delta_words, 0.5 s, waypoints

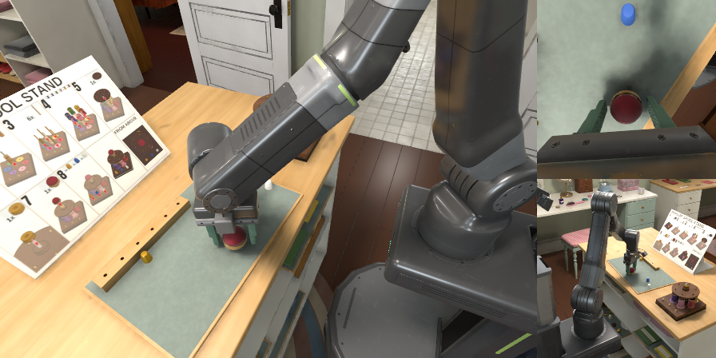R -101 511 343, 0 100 0, 100 0 0, 64. Base. Camera 541, -5 71 70, 100 6 0

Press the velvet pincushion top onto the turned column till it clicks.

R right 0 close 31 B500500500
